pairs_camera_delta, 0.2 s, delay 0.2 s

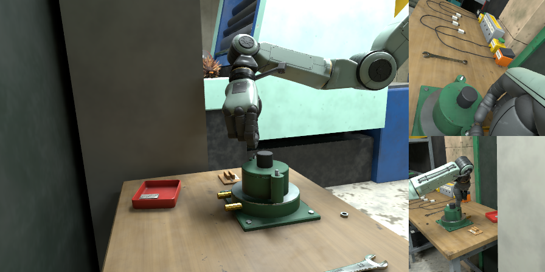R 114 27 650, 15 97 18, -32 22 -92, 1, tips 22 41 128, 25 68 131, 8 54 75, -13 52 68. Camera 1110, -5 -98 -21

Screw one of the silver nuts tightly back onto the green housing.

position x=+0 y=+11 z=+2 rotation rx=+0.0 ry=+0.0 rz=+0.3 grip=-1 thumb thumb_x=+1 thumb_y=+6 thumb_z=-3 index index_x=+1 index_y=-6 index_z=-3 middle middle_x=+0 middle_y=-1 middle_z=+1 ring ring_x=+0 ring_y=-1 ring_z=+0
